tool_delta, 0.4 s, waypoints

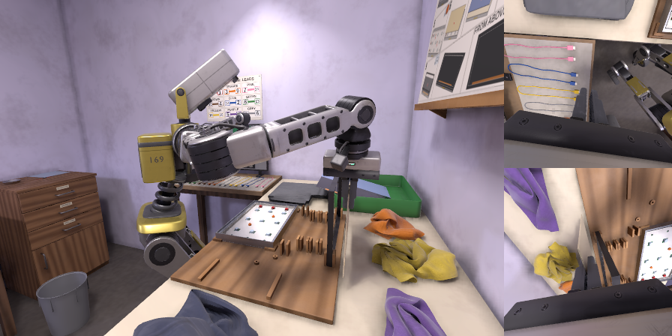R 217 200 544, 6 98 20, -92 -2 39, 2. L -47 207 1295, 0 100 0, -53 0 -85, 7. Base. Camera 401, -1 20 98, 100 4 0

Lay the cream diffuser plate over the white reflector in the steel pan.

R479455402500500500498 L500500500500500500501 B500500500
